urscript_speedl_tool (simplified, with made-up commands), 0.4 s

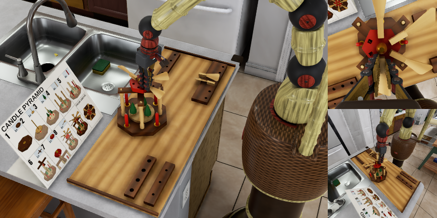R -68 1154 1308, -7 100 7, 67 -1 74, 11. Base. Camera 1385, 0 70 71, 100 0 0

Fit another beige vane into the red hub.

speedl(in_tool([0.008, -0.001, -0.015, 0.00, -0.11, 0.00]), a=5)
rq_move(254)
set_base([0.000, 0.000, 0.000])
